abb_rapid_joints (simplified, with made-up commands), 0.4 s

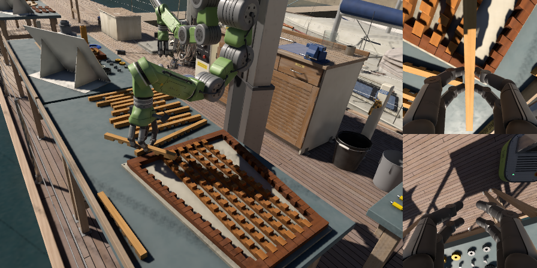R joints 72 -13 77 44 127 139 -35, 215 -607 86, 0 0 -100, 0 100 0, 23, tips 18 -19 146, 18 19 146, -18 19 146, -18 -19 146. L joints 27 -9 54 73 114 154 -42, 448 391 75, 3 4 -100, 63 77 5, 11, tips 19 13 146, 18 -14 146, -18 -14 146, -18 14 146. Torso joints 742. Base. Camera 523 1214 633, -27 -81 -52, -96 28 7
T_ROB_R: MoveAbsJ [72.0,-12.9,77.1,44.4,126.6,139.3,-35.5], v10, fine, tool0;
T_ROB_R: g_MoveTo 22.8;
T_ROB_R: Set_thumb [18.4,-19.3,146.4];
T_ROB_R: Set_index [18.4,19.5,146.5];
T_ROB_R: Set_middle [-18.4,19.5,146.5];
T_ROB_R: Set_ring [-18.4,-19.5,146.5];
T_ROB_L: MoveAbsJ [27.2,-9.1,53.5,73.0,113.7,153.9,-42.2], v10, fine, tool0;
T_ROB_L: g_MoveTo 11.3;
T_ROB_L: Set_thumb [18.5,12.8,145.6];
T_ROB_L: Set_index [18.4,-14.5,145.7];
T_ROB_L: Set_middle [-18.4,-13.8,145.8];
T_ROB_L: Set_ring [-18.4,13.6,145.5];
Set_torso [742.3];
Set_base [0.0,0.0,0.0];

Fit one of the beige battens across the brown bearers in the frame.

T_ROB_R: MoveAbsJ [72.0,-12.9,77.1,44.4,126.6,139.3,-35.4], v10, fine, tool0;
T_ROB_R: g_MoveTo 22.6;
T_ROB_R: Set_thumb [18.4,-19.5,147.2];
T_ROB_R: Set_index [18.4,19.0,146.9];
T_ROB_R: Set_middle [-18.4,19.0,146.9];
T_ROB_R: Set_ring [-18.4,-19.0,146.9];
T_ROB_L: MoveAbsJ [41.2,-12.1,54.2,76.2,113.2,153.0,-42.1], v300, fine, tool0;
T_ROB_L: g_MoveTo 0.3;
T_ROB_L: Set_thumb [18.5,-12.5,130.8];
T_ROB_L: Set_index [18.4,22.4,122.6];
T_ROB_L: Set_middle [-18.4,22.8,122.2];
T_ROB_L: Set_ring [-18.4,-22.3,123.7];
Set_base [0.1,0.2,0.0];
